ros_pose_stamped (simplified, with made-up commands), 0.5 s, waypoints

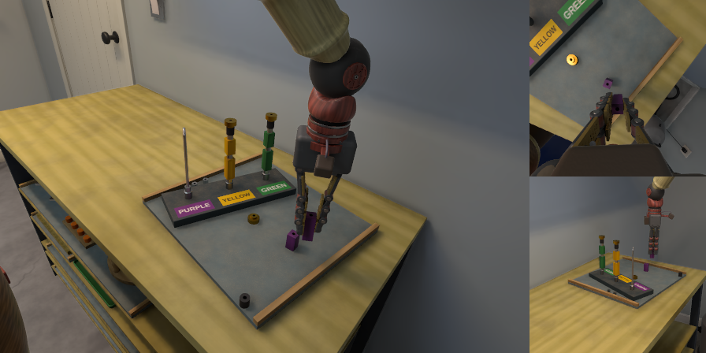R 550 -414 114, 1 -1 -100, 39 -92 1, 19. Base. Camera 107 -547 496, 74 40 -54, 51 -85 8
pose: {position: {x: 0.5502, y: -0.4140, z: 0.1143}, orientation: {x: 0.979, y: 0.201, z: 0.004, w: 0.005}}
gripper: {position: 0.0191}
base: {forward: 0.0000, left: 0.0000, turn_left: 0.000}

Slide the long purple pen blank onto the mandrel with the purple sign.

pose: {position: {x: 0.5392, y: -0.2470, z: 0.2237}, orientation: {x: 0.920, y: 0.391, z: 0.003, w: 0.001}}
gripper: {position: 0.0135}
base: {forward: 0.0001, left: 0.0000, turn_left: 0.000}
